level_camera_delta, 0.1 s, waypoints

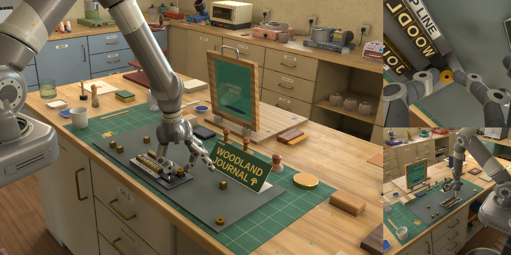R -26 641 1070, 14 99 2, 98 -14 13, 18, tips 0 -22 176, 30 94 176, 0 19 178, -30 100 174. Base. Camera 693, 1 42 91, 100 -2 0

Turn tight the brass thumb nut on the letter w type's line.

R501500500500517499486t500515494i500500500m500480492r500498501 B500500500
